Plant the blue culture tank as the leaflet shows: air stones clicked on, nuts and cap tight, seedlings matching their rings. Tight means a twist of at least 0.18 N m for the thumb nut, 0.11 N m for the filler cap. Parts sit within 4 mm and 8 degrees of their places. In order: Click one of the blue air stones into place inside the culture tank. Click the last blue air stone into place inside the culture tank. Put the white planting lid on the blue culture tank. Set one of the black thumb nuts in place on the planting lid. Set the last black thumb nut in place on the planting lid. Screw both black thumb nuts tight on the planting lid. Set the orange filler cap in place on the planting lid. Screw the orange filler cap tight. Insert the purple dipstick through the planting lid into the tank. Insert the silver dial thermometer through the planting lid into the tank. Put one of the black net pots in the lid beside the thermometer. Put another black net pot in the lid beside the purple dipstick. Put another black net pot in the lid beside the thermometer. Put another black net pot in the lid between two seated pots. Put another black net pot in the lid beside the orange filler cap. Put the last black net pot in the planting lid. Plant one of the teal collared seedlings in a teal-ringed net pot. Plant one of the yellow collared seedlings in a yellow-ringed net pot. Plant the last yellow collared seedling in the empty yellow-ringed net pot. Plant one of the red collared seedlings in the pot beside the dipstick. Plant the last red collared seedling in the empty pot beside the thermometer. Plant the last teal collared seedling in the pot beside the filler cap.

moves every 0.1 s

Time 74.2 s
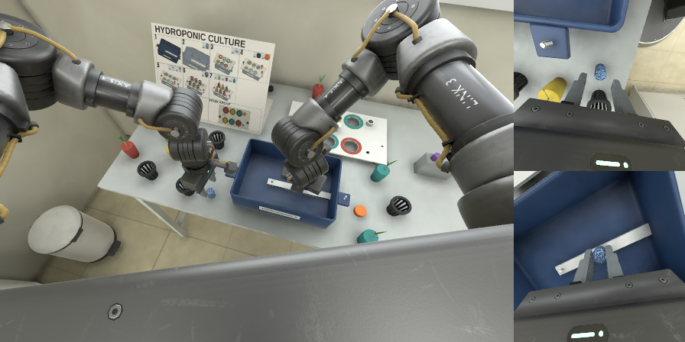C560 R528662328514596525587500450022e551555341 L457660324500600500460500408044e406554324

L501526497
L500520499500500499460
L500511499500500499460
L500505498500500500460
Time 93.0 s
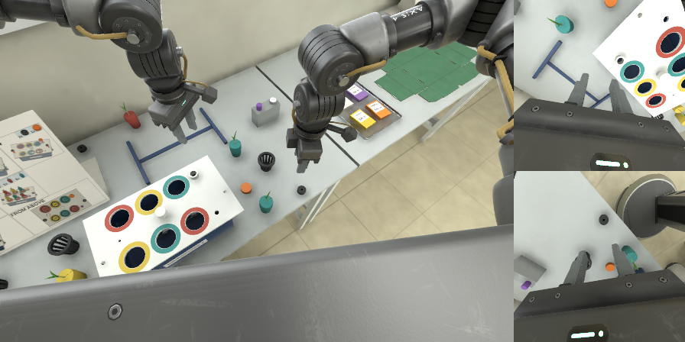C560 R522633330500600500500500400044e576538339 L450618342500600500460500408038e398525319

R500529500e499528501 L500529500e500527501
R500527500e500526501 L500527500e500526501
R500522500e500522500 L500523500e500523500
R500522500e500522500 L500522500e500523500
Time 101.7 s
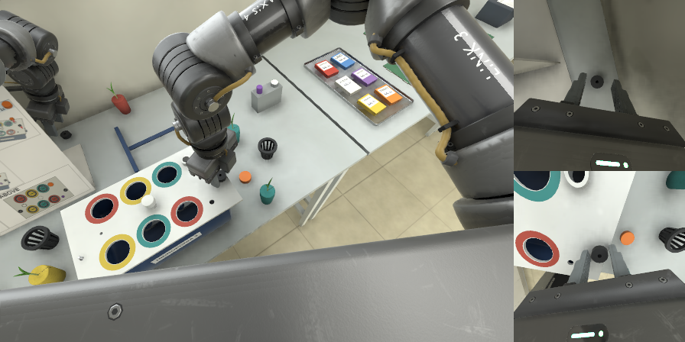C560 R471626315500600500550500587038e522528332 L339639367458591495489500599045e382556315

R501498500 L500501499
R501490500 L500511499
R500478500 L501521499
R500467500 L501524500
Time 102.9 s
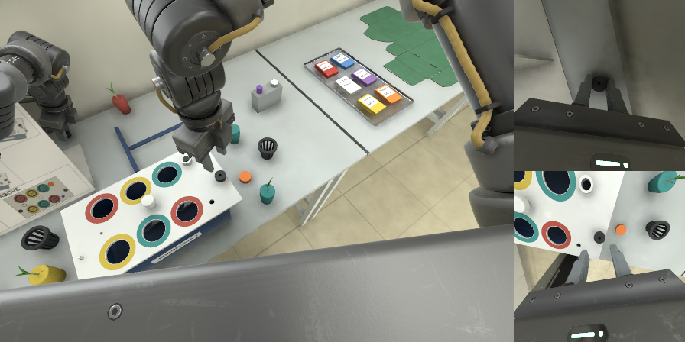C560 R471606315500600500550500587038e527514328 L339649367458591496489500599025e385563316

hold
hold
L500489500
L501477500
L503460500
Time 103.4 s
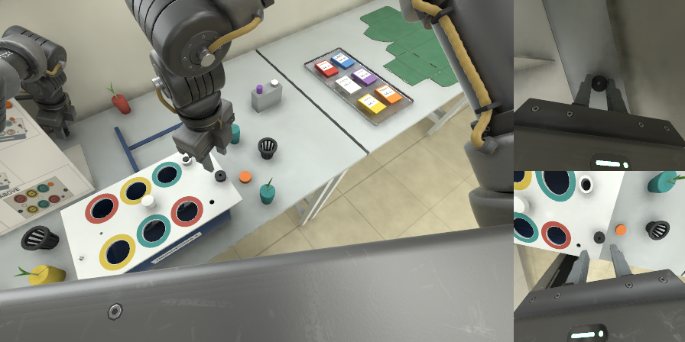C560 R471606315500600500550500587038e527514328 L339645367458591496489499599025e383560315

L508450499
L518446500
L529450500499500500500
R501500500 L540461500e507464501
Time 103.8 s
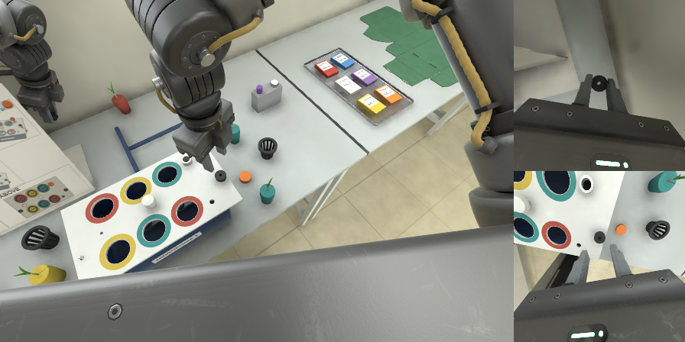C560 R471606315500600500550500587038e527514329 L346626367458591496489499599025e379545313

L549471500e515463504
L555480497e520464505
L557485493e522467505
L555487485e518467501
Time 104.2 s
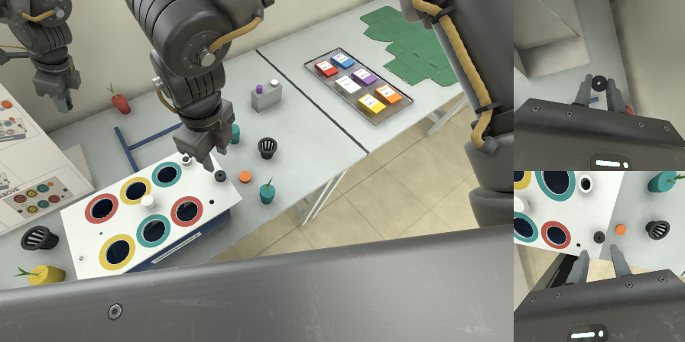C560 R471606315500600500550500587038e527514328 L366616366458591496489499599025e385530314

L552487477e514468498
L547487468e508467493
L543488461e505469491
L538489455e504469489
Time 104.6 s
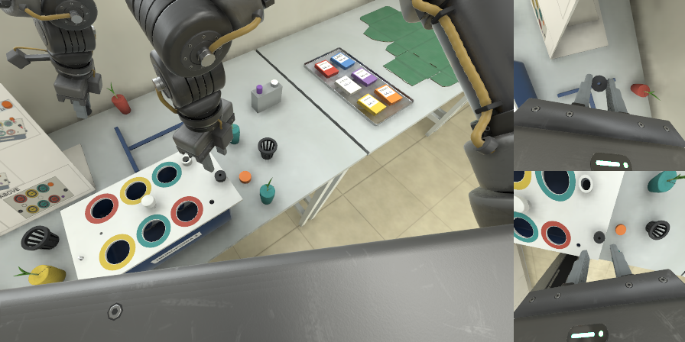C560 R471606315500600500550500587038e527514328 L384611355458591496489499599025e388518312

L535491453e503474490
L530496457e502483493
L524502466
L514504480
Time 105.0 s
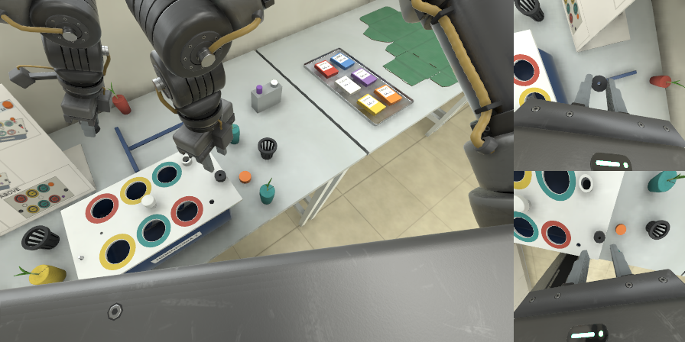C560 R471606315500600500550500587038e526514329 L396609338458591496489499599025e389510309

L506503492
hold
hold
hold
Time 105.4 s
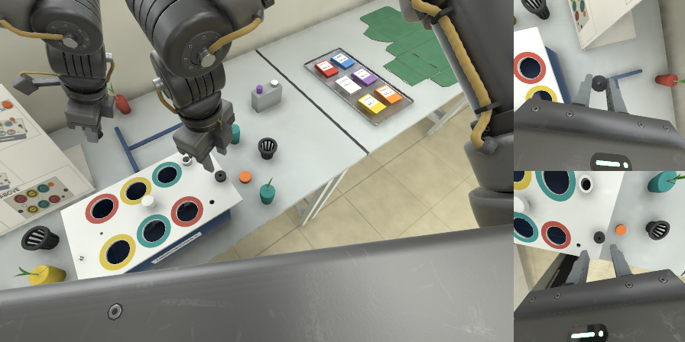C560 R471606315500600500550500587038e527514328 L397610336458591495489500599025e389511309

B499500503
B497500512
B494500526
L498500498 B492500541
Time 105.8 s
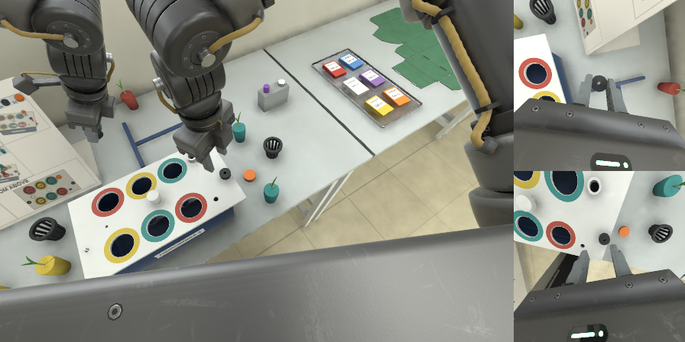C560 R471606315500600500550500587038e528514328 L397610336458591495489500599025e390511310

B489499553
R497500498 B487499562
L499499498 B485499568
B484499573
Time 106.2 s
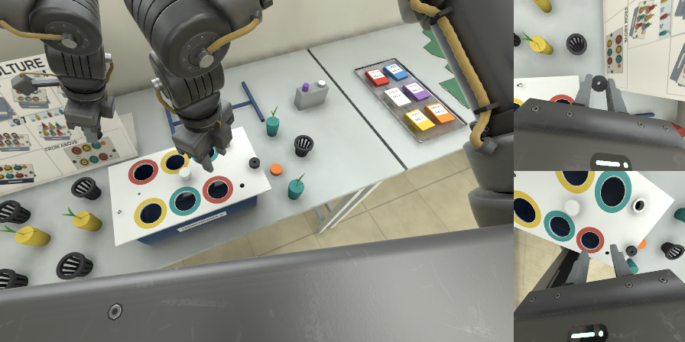C560 R471606315500600500550500587038e529514328 L397610336458591495489500599025e391511312

R501499499 L500499499 B483499575
B483499576
B485499571
B486499565
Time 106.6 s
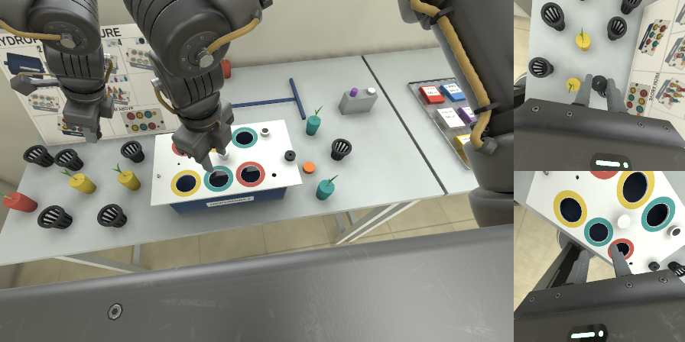C560 R471606315500600500550500587038e529514329 L397610336458591495489500599025e391511312

L502500501 B487499557
B490499545
R502500500 B493500532
R502500501 L502500501 B496500518
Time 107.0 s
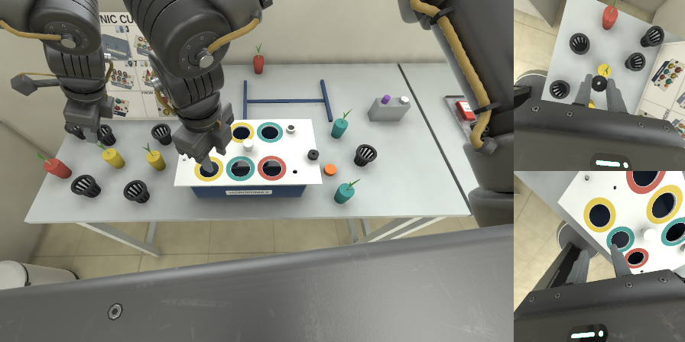C560 R471606315500600500550500587038e527514329 L397610336458591496489500599025e389511310

L502500502
R502500502 L502500503
hold
hold
